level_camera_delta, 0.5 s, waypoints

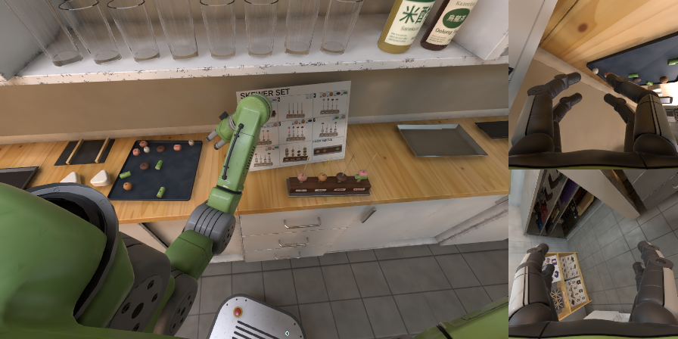R 640 567 -108, 43 66 -62, -70 67 24, 126, tips 18 -74 147, 18 74 147, -18 74 147, -18 -74 147. L -127 514 545, -51 75 43, -58 7 -81, 36, tips 18 26 147, 18 -26 146, -18 -26 147, -18 26 147. Base. Head 19 52. Camera 667, 0 79 61, 100 0 0

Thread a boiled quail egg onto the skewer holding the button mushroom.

R499499501t500500500i500500500m500500500r500500500 L340577611488457492499t500500500i500501500m500500500r500500500 B500500500 E500500
